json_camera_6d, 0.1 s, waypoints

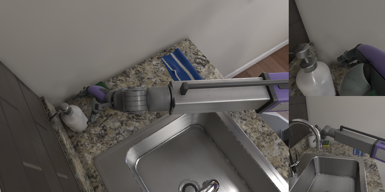R -208 43 780, -61 60 52, -44 -80 40, 93, tips 15 -7 123, 21 102 119, 4 104 123, -12 104 120, -28 101 99. Camera 1709, -4 -43 -90
{"arm": {"position": [-0.208, 0.043, 0.780], "rotation": [-0.659, -0.012, -0.752, -0.444, -0.801, 0.402], "gripper": 0.093, "thumb": [0.015, -0.007, 0.123], "index": [0.021, 0.102, 0.119], "middle": [0.004, 0.104, 0.123], "ring": [-0.012, 0.104, 0.120], "little": [-0.028, 0.101, 0.099]}}

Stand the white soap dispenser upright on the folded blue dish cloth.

{"arm": {"position": [-0.236, 0.068, 0.787], "rotation": [-0.663, -0.011, -0.748, -0.441, -0.802, 0.403], "gripper": 0.088, "thumb": [0.015, -0.004, 0.123], "index": [0.021, 0.101, 0.120], "middle": [0.004, 0.104, 0.123], "ring": [-0.012, 0.102, 0.119], "little": [-0.028, 0.099, 0.100]}}
